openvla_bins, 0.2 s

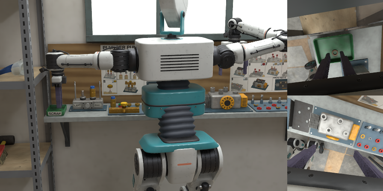R 478 -124 2150, 1 97 25, 98 -5 18, 128. L -461 51 2195, 1 97 24, -5 -24 97, 33. Base. Camera 631, -1 -97 -25

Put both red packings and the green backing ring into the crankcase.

128 128 128 128 128 128 255 128 96 120 128 128 128 65 128 128 128
